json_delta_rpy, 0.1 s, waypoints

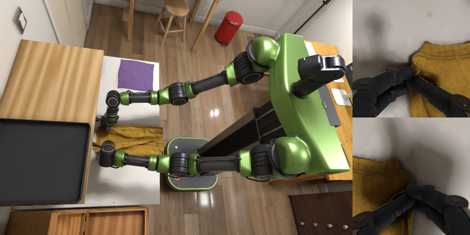R 743 -95 819, 32 1 -95, 32 -94 10, 0, tips 0 -4 140, 12 2 142, -12 7 145. L 745 77 818, 32 0 -95, -30 -95 -11, 0, tips 0 6 141, 12 -5 144, -12 -7 144. Base. Camera 629 365 2041, -24 -40 -89, -97 3 25

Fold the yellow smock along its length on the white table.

{"right": {"position": {"x": -10.0, "y": 0.3, "z": 10.0}, "rotation": {"roll": 0.1, "pitch": -3.2, "yaw": 0.0}, "thumb": {"thumb_x": 0.0, "thumb_y": 16.0, "thumb_z": -9.0}, "index": {"index_x": 0.0, "index_y": -10.0, "index_z": -5.0}, "middle": {"middle_x": 0.0, "middle_y": -18.0, "middle_z": -9.0}}, "left": {"position": {"x": -10.0, "y": 0.3, "z": 10.0}, "rotation": {"roll": -0.3, "pitch": -0.9, "yaw": 0.0}, "thumb": {"thumb_x": 0.0, "thumb_y": -18.9, "thumb_z": -11.0}, "index": {"index_x": 0.0, "index_y": 15.8, "index_z": -8.0}, "middle": {"middle_x": 0.0, "middle_y": 17.0, "middle_z": -9.0}}, "base": {"forward": -0.3, "left": -0.1, "turn_left": 0.0}}
